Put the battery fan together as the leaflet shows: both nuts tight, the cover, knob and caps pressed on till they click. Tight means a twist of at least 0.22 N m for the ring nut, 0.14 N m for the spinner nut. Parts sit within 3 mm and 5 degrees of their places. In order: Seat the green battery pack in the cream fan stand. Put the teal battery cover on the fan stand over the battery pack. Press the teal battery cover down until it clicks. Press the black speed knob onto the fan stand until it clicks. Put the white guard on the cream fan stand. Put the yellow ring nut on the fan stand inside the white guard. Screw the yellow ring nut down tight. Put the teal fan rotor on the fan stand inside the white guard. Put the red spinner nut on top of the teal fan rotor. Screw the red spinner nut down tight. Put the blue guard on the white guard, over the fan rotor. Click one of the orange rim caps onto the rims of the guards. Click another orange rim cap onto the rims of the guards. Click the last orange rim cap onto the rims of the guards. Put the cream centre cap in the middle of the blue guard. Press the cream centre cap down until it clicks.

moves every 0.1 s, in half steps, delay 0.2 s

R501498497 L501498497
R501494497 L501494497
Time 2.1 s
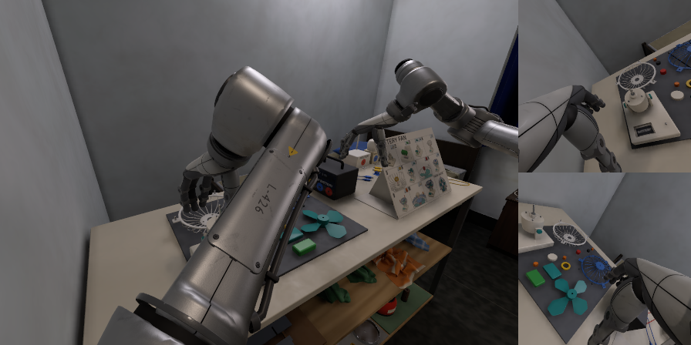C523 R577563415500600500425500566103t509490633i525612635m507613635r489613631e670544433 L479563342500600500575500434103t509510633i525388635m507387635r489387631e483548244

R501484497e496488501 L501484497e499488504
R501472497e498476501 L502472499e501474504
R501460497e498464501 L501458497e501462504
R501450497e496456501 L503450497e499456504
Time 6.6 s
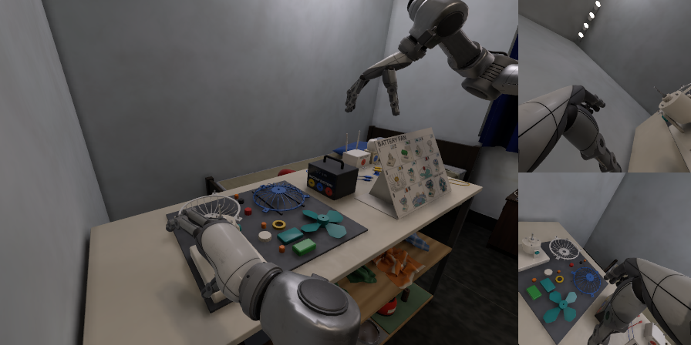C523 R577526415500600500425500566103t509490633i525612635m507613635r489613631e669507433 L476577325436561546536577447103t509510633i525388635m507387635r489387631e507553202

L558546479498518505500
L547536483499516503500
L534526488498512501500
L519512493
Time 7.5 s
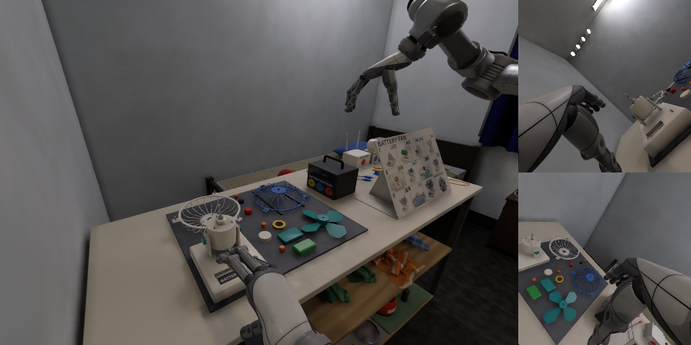C523 R577526415500600500425500566103t509490633i525612635m507613635r489613631e669507433 L490589321441559555523578442103t509510633i525388635m507387635r489387631e513555195

hold
L501496497
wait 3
L504498499e521524493
L504498501e555558483
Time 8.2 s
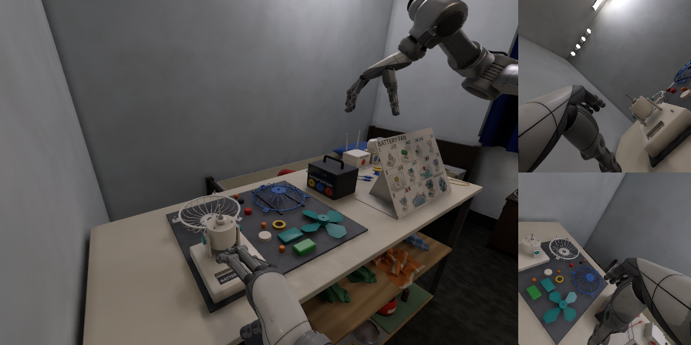C523 R577526415500600500425500566103t509490633i525612635m507613635r489613631e669507433 L490589320441559555523578442103t509510633i525388635m507387635r489387631e513555195

Le583582482
Le599592486
Le608594498
R502500499 Le610590512
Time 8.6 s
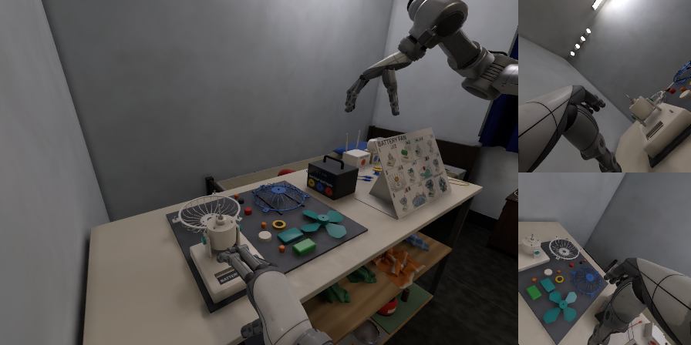C523 R577526415500600500425500566103t509490633i525612635m507613635r489613631e669507433 L491589321441559555523577441103t509510633i525388635m507387635r489387631e523565192

L499500498e610586525
Le604576536
Le592564540
Le579552542
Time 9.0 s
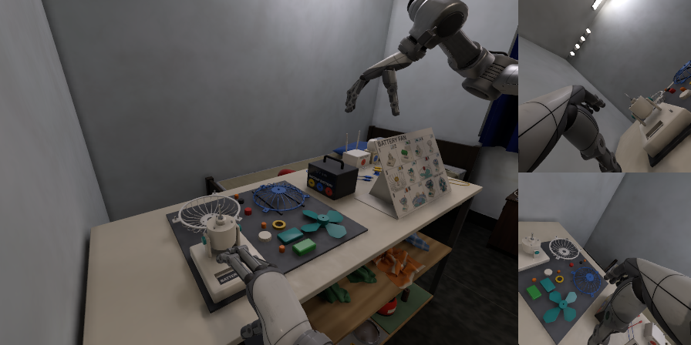C523 R577527415500600500425500566103t509490633i525612635m507613635r489613631e669507433 L490589320441559555523577441103t509510633i525388635m507387635r489387631e546583194

Le565540541
Le556532538
Le549528536
Le544524533
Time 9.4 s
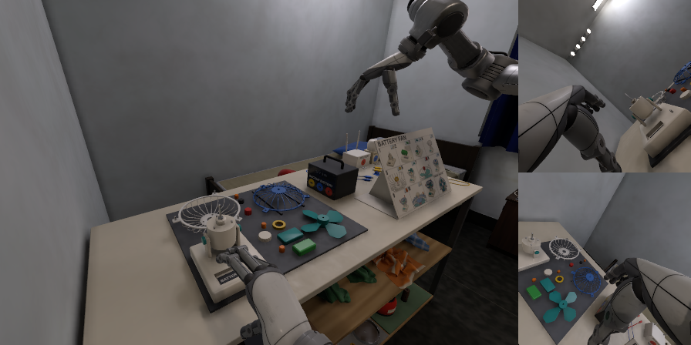C523 R577526415500600500425500566103t509490633i525612635m507613635r489613631e669507433 L491589321441559555523578441103t509510633i525388635m507387635r489387631e563594201

Le539520533
Le540518535
Le537516534
Le523512524
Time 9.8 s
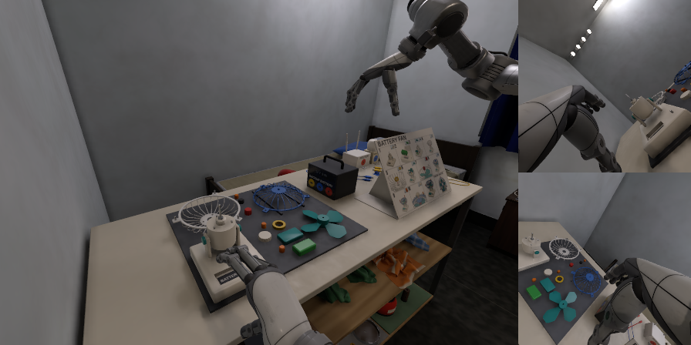C523 R577527415500600500425500566103t509490633i525612635m507613635r489613631e669507433 L490589321441559555523578442103t509510633i525388635m507387635r489387631e574600210

L501498497500500500500
hold
hold
hold
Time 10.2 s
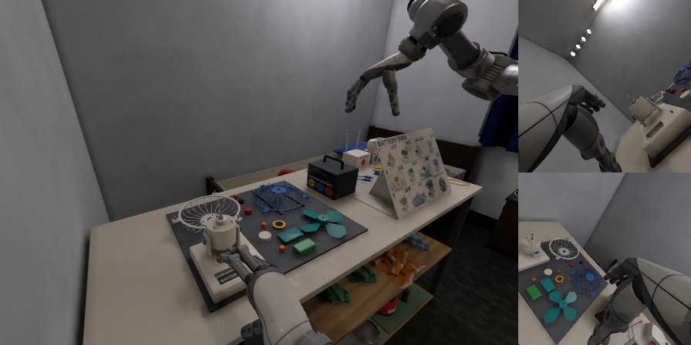C523 R577527415500600500425500566103t509490633i525612635m507613635r489613631e669507433 L491589321441559555523578442103t509510633i525388635m507387635r489387631e577601212

B502502500
B508509501
B517519501
B526529501
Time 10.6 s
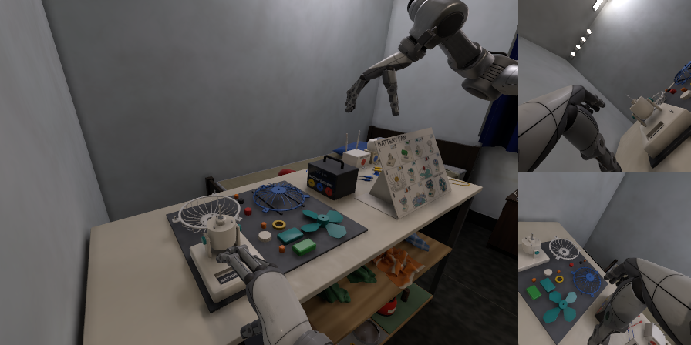C523 R576526415500600500425500566103t509490633i525612635m507613635r489613631e669507433 L490589320441559555523578442103t509510633i525388635m507387635r489387631e577601212

B533538502
B538543503
B540545503
B537542502
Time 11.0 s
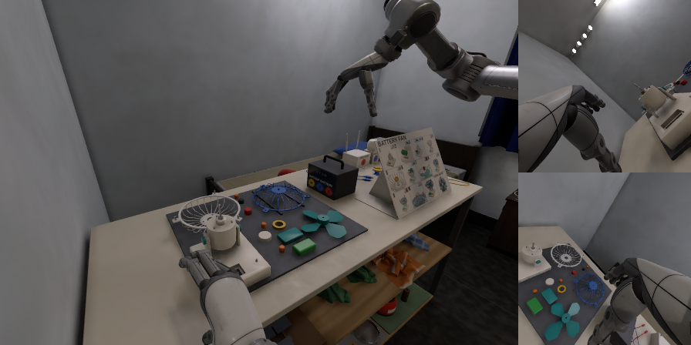C523 R557527413500600500425500566103t509490633i525612635m507613635r489613631e652507431 L472589317441559555523578442103t509510633i525388635m507387635r489387631e562601210

B532537502
B525529502
B516518501
hold
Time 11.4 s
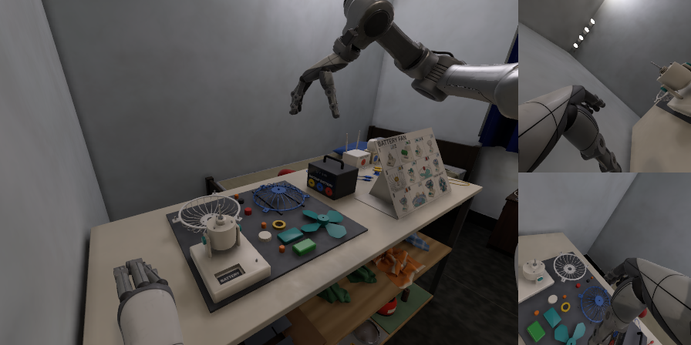C523 R533527409500600500424500565103t509490633i525612635m507613635r489613631e629507428 L448589313441559555524578442103t509510633i525388635m507387635r489387631e539601207

hold
hold
hold
hold
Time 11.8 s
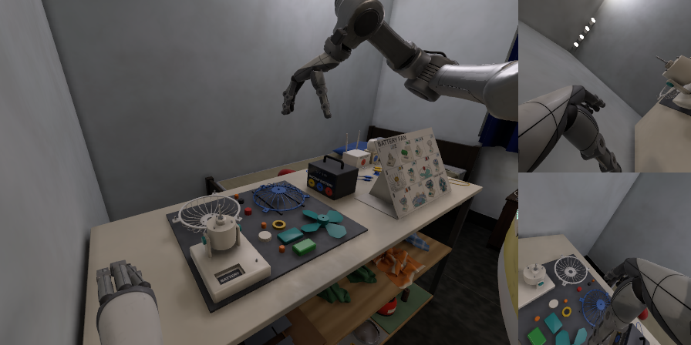C523 R530526409500600500424500565103t509490633i525612635m507613635r489613631e623507427 L445589313440559555524578442103t509510633i525388635m507387635r489387631e533601205

hold
hold
hold
hold
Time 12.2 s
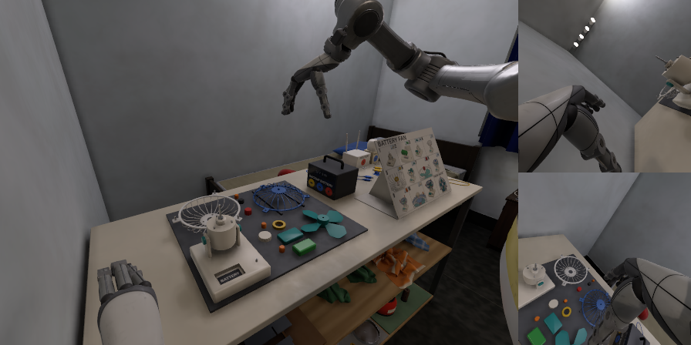C523 R529527409500600500424500565103t509490633i525612635m507613635r489613631e622507427 L445589313440559555524578442103t509510633i525388635m507387635r489387631e533601206

hold
hold
Ri498500500m499491500r500498500
Ri496500500m498468493r499474500
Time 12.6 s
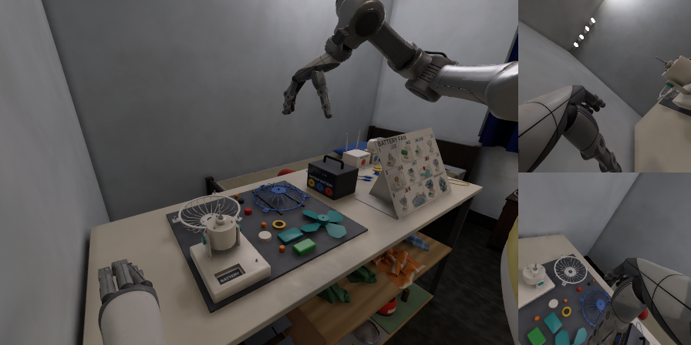C523 R530526409500600500424500565103t509490633i525612635m507613635r489613631e622507427 L445589313440559555524578442103t509510633i525388635m507387635r489387631e533601206

Ri493500500m499444471r499442481
Ri494500500m501451453r500439454
Rm503472457r501463445
Rm502492476r501490463
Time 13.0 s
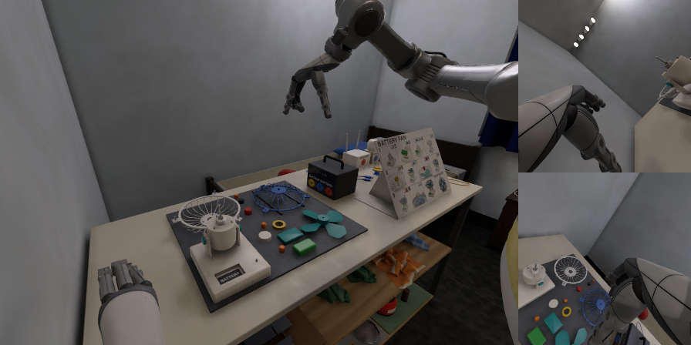C523 R530527409500600500424500565081t509490633i519612635m504563616r487565621e622507427 L445589313440559555524578442103t509510633i525388635m507387635r489387631e533601206

Rm500498491r501499486
Rr501500496
hold
hold
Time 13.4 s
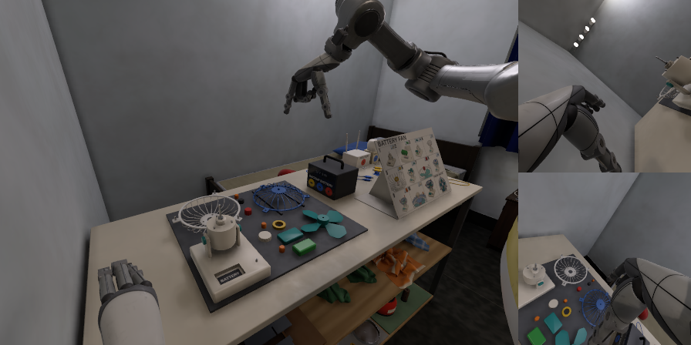C523 R530527409500600500424500565073t509490633i517612634m506547580r489543572e622507427 L445589313440559555524578442103t509510633i525388635m507387635r489387631e533601206

Rr500500499
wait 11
R499500492496502501500
R497502484491504505500e500502500
R494504477486504507500e503500501
R491504469478508510500e504500499
R489506462470512513500e506502500
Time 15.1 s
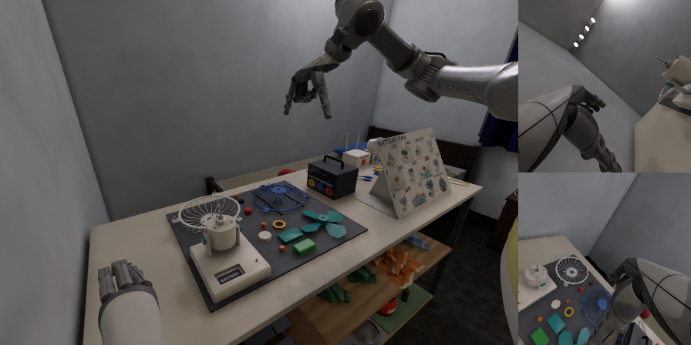C523 R529527407499600497425501566073t509490633i517612634m506547580r489543571e622508427 L445589313440559555524578442103t509510633i525388635m507387635r489387631e533601206

R488506453465514515500e511502500
R488504447457518515500e513504500
R488500441448522516500e514504497
R486494435441526514500e515504499
